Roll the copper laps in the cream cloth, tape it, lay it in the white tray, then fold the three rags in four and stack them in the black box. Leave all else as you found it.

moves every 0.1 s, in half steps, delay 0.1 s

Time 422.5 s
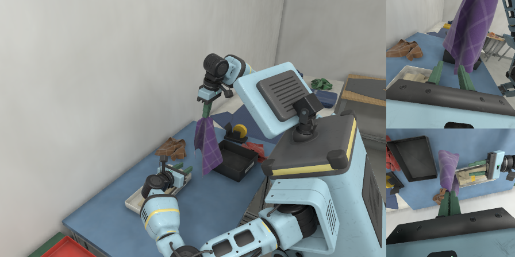C530 R512623481485598510445500416002e578604514 L492674466553521582584500446036e495670351

hold
hold
hold
hold
L504500505500496500495
L508500509501492497500
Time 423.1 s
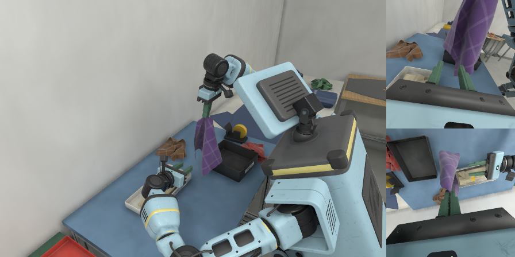C530 R512623481485598510445500416002e578604515 L492674466553521582584500445036e495671351

L514500518505484496500
L517500525507478497500e506502484
L519500529507476497500
L519500529507476497500
L516502528507480497500
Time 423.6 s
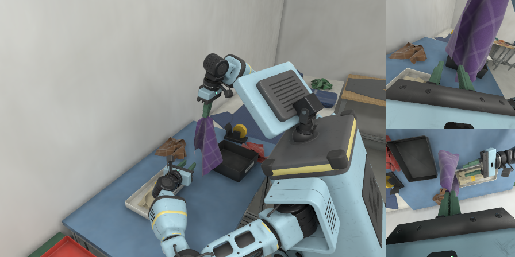C530 R512623481485598510445500416002e578604515 L496674472540516590591500459031e497671348

L513500525506484498500
L510500524504488498500
L510500522504490498500
L507500521502492499500
L506500519502494499500
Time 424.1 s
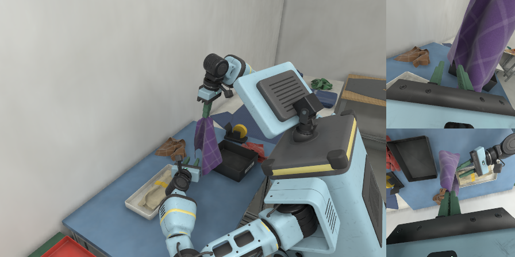C530 R512623481485598510445500416002e578604515 L499674479527510596596500473031e496672350

L504498515502494499500
L504500509502496499500
hold
hold
hold
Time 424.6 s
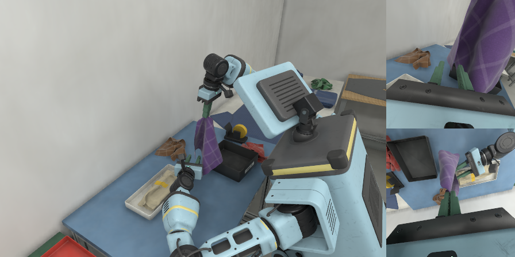C530 R512623481485598510445500416002e578604515 L501674482523509597597500477031e496672352

hold
L501500502
L501500506
L501500508
L503500507
L503500507
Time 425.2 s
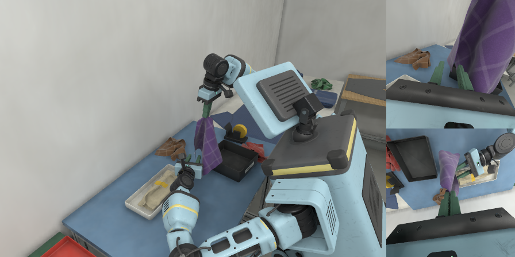C530 R512623481485598510445500416002e578604515 L501674483523509597597500477031e495672353

L502500506
hold
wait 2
L500500500500500500495
hold
L500500500500500500495
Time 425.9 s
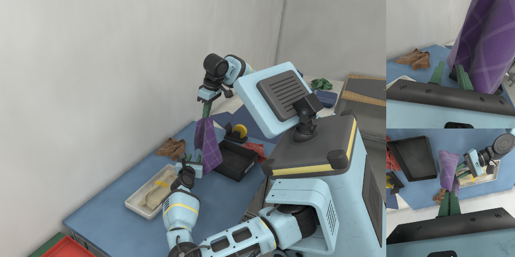C530 R512623481485598510445500416002e578604515 L501674484523509597597500477029e495671354

L500500500500500500495
L500500500500500500495
L500500500500500500495
L500500500500500500495
L500500500500500500495
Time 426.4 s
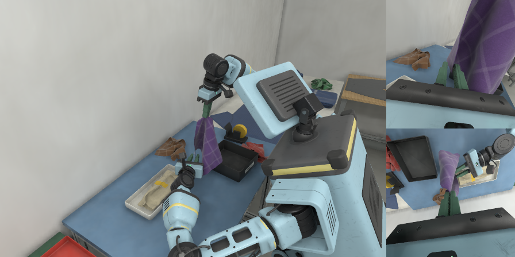C530 R512623481485598510445500416002e578604515 L501674484523509597597500477016e495671354

L500500500500500500495
L500500500500500500497
L500500500500500500497
hold
L500500500500500500497
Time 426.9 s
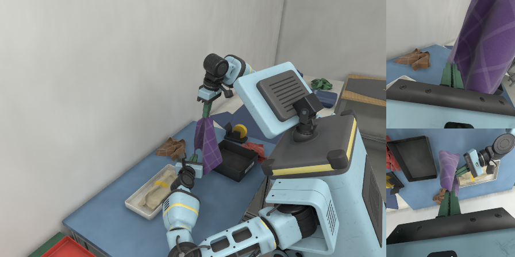C530 R512623481485598510445500416002e578604515 L501674484523509597597500477002e495671354

hold
hold
L500500500500500500504
hold
hold
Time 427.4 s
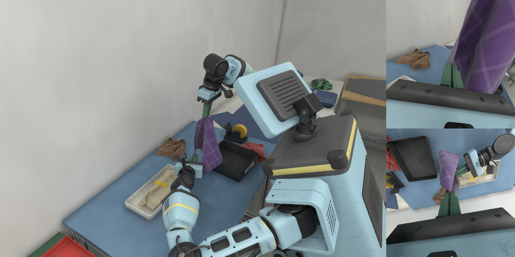C530 R512623481485598510445500416002e578604515 L501674484523509597597500477002e495671354

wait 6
R500502500499498498500 L498498496496500502500
R500502500499496498500 L493494490493500503500
R500504500497492499500 L489490481489502505500e494458487
R498506501495486498500 L485488471483506505500e495448483
R498508501493482494500 L480482465476508506500
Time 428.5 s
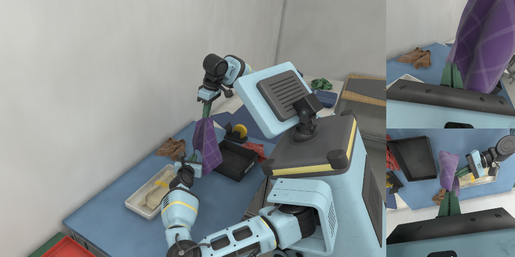C530 R512624481486599508448500415002e578605515 L500673482523514596597501477002e494666352

R498510501493480494500 L473478457473508507500
R498510501493478494500 L471476454470508511500
R499510503493478494500e499502503 L474474450468508512500
R498512501493478494500e503496501 L472474451468508512500
R498510501493478494500e497500499 L475472452470510511500
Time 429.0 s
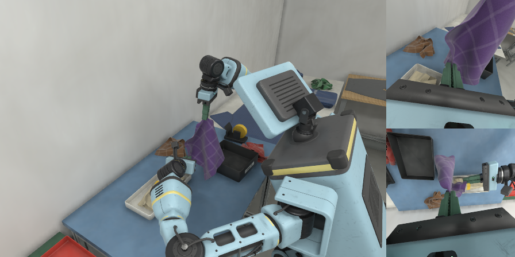C530 R512626482491600499465496406002e577607516 L494667470528540588595501469002e494652347

R496512502493478494500 L477472456470510511500
R497514503495478493500 L480472459470510511500
R499516503498478494500 L486468462471510513500
R500520500499476498500 L489466464471510515500e500454515
R498524501502476499500 L489464464470510517500
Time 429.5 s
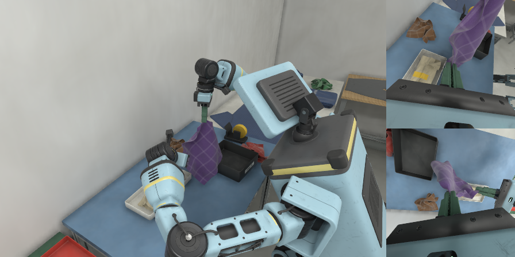C530 R511630482498600493485493401002e575610516 L488659458529565570592501461002e494641348

R499526503504476498500 L489464465470510517500
R498528501504476500500 L488466466471510515500
R498528501505476502500 L489464465471510515500
R498528501504478500500 L489464465471510515500
R498526501504478500500 L490464467473510514500
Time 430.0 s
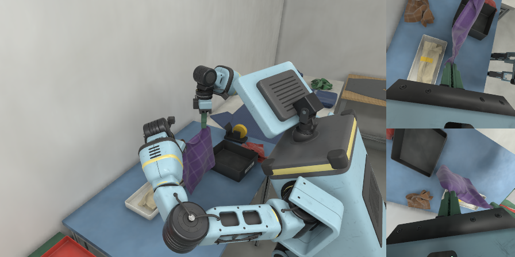C530 R511637482500600496508496400002e574614518 L485649448524585547588502452002e494629353

R496522502504480500500 L491470473477508512500
R498518501504484500500 L492476477482506510500
R498512501503490501500e503500503 L496484485488504507500e505476511
R500508500503494501500 L496490491491504504500
L498496496
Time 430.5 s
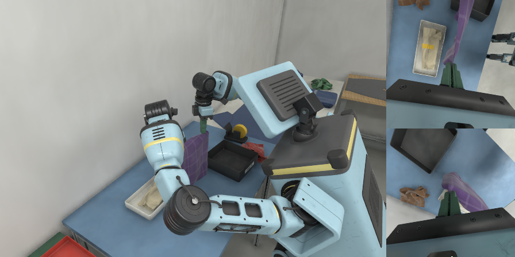C530 R510643483500600500524500403002e573616519 L482641441517594528584500446002e495622359

L499500498
R499500503
hold
hold
hold
